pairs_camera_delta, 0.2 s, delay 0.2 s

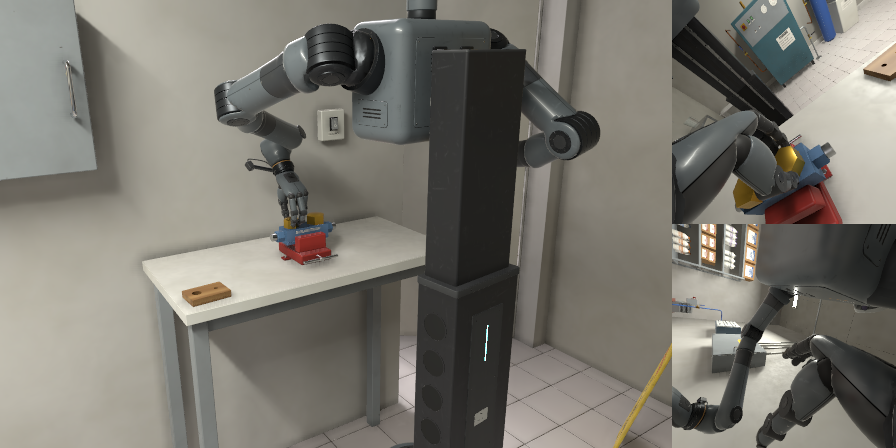R 149 -264 1514, -94 4 35, -33 -44 -84, 96, tips 17 -13 122, 29 106 123, 6 107 125, -18 107 121. L -128 -13 1604, 3 96 29, -57 -22 79, 31, tips 17 -23 123, 26 -71 124, 6 -69 124, -13 -41 58. Base. Camera 1420, -1 -96 -29

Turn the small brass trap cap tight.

R: position x=+0 y=+0 z=-1 rotation rx=+0.1 ry=-0.1 rz=+0.0 thumb thumb_x=+0 thumb_y=+0 thumb_z=+0 | L: position x=+1 y=+0 z=-1 rotation rx=+0.9 ry=+41.1 rz=+13.3 grip=-15 thumb thumb_x=+4 thumb_y=-34 thumb_z=-12 index index_x=-1 index_y=+17 index_z=-5 middle middle_x=+0 middle_y=+14 middle_z=-5 ring ring_x=+0 ring_y=+0 ring_z=+0 | base forward=+0 left=+0 turn_left=+0.0
